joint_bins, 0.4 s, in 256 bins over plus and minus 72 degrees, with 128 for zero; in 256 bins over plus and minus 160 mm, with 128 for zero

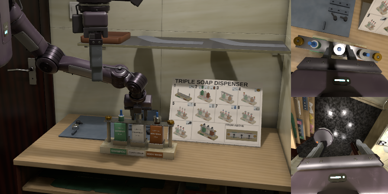R joints 0 135 -6 104 -72 42 109, 389 -470 538, 0 0 -100, 0 -100 0, 110. L joints 32 20 -36 62 -14 -86 -67, 594 307 158, 12 52 -84, 97 -23 0, 42. Torso joints 928. Base. Camera 359 -1326 721, 15 95 -28, 99 -16 1

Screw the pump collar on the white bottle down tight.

128 128 128 128 128 128 128 255 120 117 168 131 123 127 103 97 128 128 128 128
